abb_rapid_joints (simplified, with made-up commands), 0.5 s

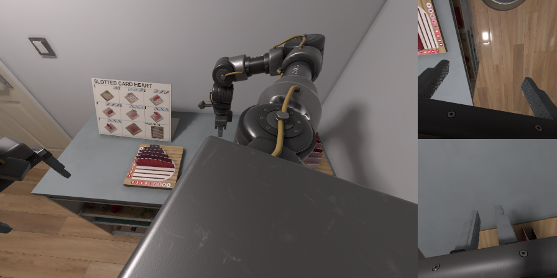R joints 93 98 -112 114 -73 -8 -94, 262 -591 152, 0 0 -100, 34 -94 0, 24. L joints 135 -11 -122 95 -44 40 -159, 454 -56 393, 0 0 -100, 0 100 0, 110. Torso joints 858. Base. Head -66 49. Camera 82 -72 730, 27 -60 -75, -91 -41 0
T_ROB_R: MoveAbsJ [92.8,98.0,-111.9,114.5,-72.8,-8.2,-94.3], v10, fine, tool0;
T_ROB_R: g_MoveTo 23.6;
T_ROB_L: MoveAbsJ [134.8,-11.5,-121.8,95.0,-43.9,40.3,-159.2], v10, fine, tool0;
T_ROB_L: g_MoveTo 110.0;
Set_torso [857.6];
Set_base [0.0,0.0,0.0];
Set_head [-65.5,49.0];

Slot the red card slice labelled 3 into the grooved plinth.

T_ROB_R: MoveAbsJ [83.3,112.9,-106.0,101.0,-68.0,-1.8,-122.1], v300, fine, tool0;
T_ROB_L: MoveAbsJ [134.9,-11.5,-121.8,94.9,-43.9,40.4,-159.3], v10, fine, tool0;
